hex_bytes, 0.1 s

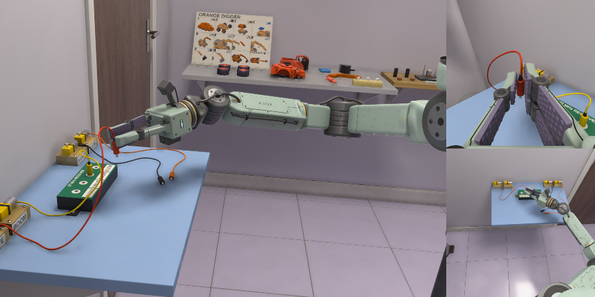R -181 315 815, -69 10 -71, -71 11 70, 10. Camera 459, 2 37 93, 100 -6 0

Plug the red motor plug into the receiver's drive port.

8318598337218B68A0FFF
